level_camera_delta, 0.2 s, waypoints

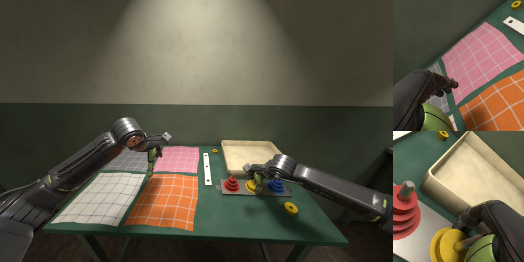R 262 481 433, -1 100 0, 4 0 100, 50, tips 14 12 125, 24 77 126, 6 77 126, -10 43 56, -22 42 51. L -170 356 427, 0 100 0, -4 0 -100, 96, tips 15 12 123, 21 -106 124, 4 -106 125, -13 -107 122, -28 -104 102. Base. Camera 1309, 0 44 90, 100 0 0

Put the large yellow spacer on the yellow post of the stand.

R500500500500500500507t500496500i500505500m500505500r500500500l500500500 L500500500500500500500 B500500500
